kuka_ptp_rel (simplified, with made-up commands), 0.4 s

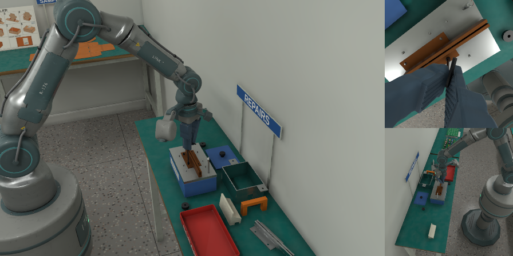R joints -16 30 105 2 46 -123, 533 154 167, -3 1 -100, -66 -75 1, 3. Torso joints 195. Base. Camera 438 -901 898, 9 84 -53, 99 -13 -3

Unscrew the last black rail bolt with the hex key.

PTP_REL {A1 -0.45, A2 0.10, A3 -0.20, A4 -1.19, A5 -0.07, A6 -37.01}
GRIP(0.1)
